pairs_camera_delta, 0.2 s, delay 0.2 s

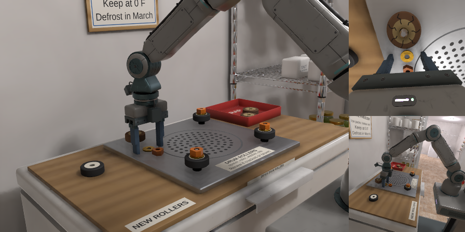R -71 81 975, 3 96 28, 75 -20 63, 69. Camera 381, -4 -96 -27

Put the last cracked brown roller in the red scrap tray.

position x=-20 y=-20 z=+18 rotation rx=-0.1 ry=+0.0 rz=+0.0 grip=+1
